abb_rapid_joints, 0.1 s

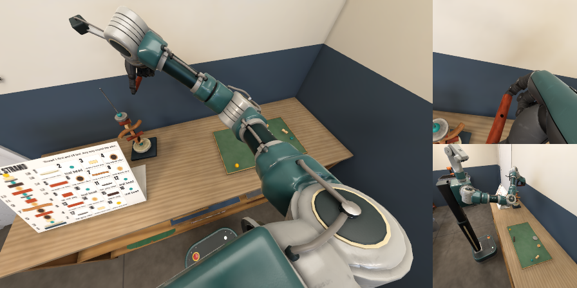R joints 71 16 -45 88 32 -97 76, 673 -6 392, 16 34 -93, 90 -43 0, 53, tips 15 -1 124, 15 90 125, 6 44 66, -10 42 59, -22 40 54. Torso joints 727. Base. Head -28 55. Camera 119 -36 687, 51 -27 -82, -46 -89 0
MoveAbsJ [71.2,16.2,-44.9,88.3,31.7,-97.5,75.6], vmax, fine, tool0;
g_MoveTo 53.1;
Set_thumb [14.6,-0.9,124.3];
Set_index [14.9,90.1,125.3];
Set_middle [6.0,44.2,65.9];
Set_ring [-10.3,42.0,59.1];
Set_little [-21.6,40.3,53.6];
Set_torso [726.9];
Set_base [0.0,0.0,0.0];
Set_head [-27.6,54.7];

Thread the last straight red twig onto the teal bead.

MoveAbsJ [75.5,11.4,-44.4,81.5,34.9,-94.0,68.8], vmax, fine, tool0;
g_MoveTo 38.0;
Set_thumb [14.5,5.2,124.8];
Set_index [15.1,83.8,125.7];
Set_middle [6.0,44.3,65.8];
Set_ring [-10.5,42.2,58.9];
Set_little [-21.2,40.3,53.4];
Set_base [-0.1,-0.1,0.0];
